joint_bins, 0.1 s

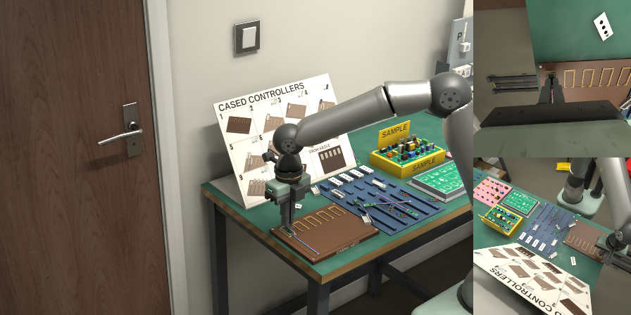R joints -20 22 26 96 -10 64 46, 427 328 43, 0 0 -100, 4 -100 0, 4. Torso joints 283. Camera -548 1130 857, 74 -50 -45, -56 -83 -2

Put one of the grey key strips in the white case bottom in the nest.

128 128 128 128 128 127 128 0 128
